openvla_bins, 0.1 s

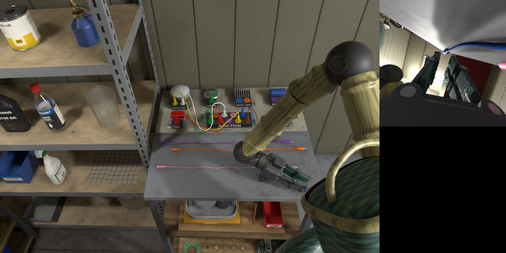R 408 206 1105, 87 48 -11, 44 -68 58, 22. Base. Camera 1845, -9 -68 -73

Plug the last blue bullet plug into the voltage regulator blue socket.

129 130 129 128 128 128 50 128 128 128
